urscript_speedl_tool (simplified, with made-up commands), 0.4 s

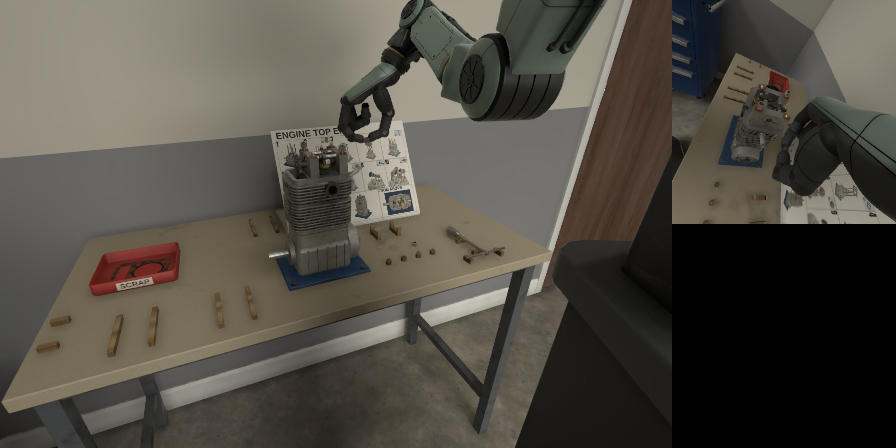R 63 179 763, 6 100 -7, -100 6 1, 1, tips 22 40 129, 25 68 131, 8 54 75, -13 52 68. Base. Camera 1218, -1 45 90, 100 1 0

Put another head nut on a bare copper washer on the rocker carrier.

speedl(in_tool([0.036, 0.166, -0.040, -0.12, -0.16, -0.16]), a=5)
rq_move(255)
set_thumb([0.000, 0.000, 0.000])
set_index([0.000, 0.000, 0.000])
set_middle([0.000, 0.000, 0.000])
set_ring([0.000, 0.000, 0.000])
set_base([0.000, 0.000, 0.000])
